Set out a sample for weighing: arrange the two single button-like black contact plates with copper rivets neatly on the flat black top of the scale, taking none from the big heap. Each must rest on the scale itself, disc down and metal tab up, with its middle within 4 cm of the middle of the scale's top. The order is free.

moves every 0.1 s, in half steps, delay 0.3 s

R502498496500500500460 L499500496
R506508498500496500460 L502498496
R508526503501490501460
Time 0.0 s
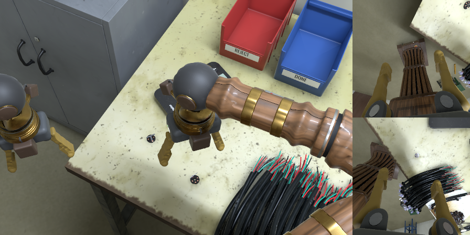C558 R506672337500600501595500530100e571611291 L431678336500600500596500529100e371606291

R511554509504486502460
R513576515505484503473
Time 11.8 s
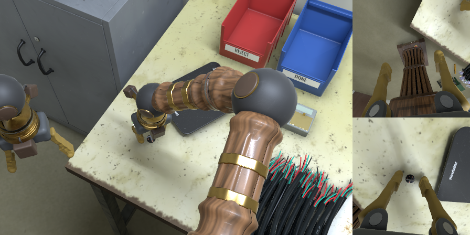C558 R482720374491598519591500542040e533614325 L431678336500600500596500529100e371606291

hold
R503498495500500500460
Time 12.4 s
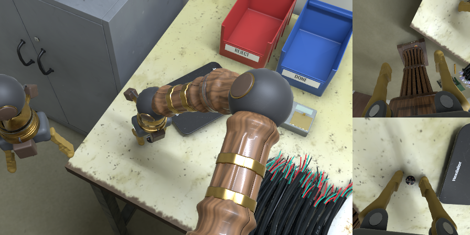C558 R482722374491598519591500542036e531615326 L431678336500600500596500529100e371606291

hold
R500494494
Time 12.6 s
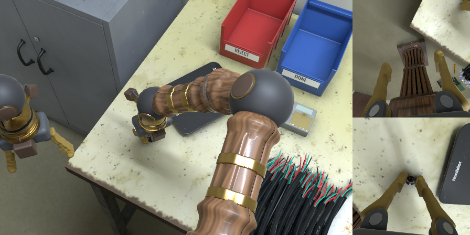C558 R482722374491598519591500542021e532615326 L431678336500600500596500529100e371606291

R502478496500498500500
R504458499500496500500e501506501
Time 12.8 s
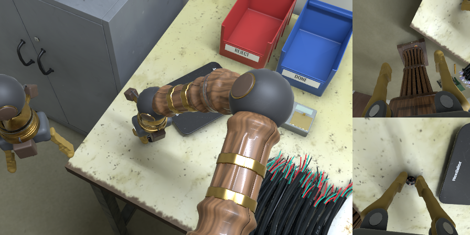C558 R482722374491598519591500542020e532615326 L431678336500600500596500529100e371606291

R515438514500494500500e512500495
R532428533501492499500e516504494
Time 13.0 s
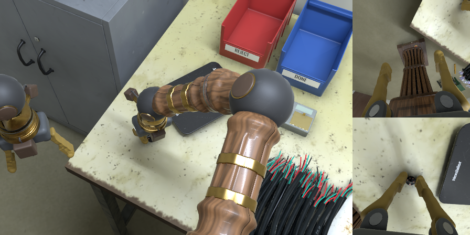C558 R482722374491598519591500542020e532615326 L431678336500600500596500529100e371606291

R556442560500492497500e513522499
R575464581499492499500
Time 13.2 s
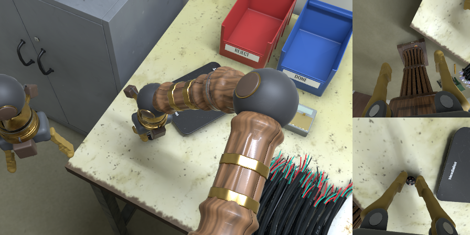C558 R482718374490598519590501543020e533614325 L431678336500600500596500529100e371606291

R585484593499492499500
R588492596500492500500
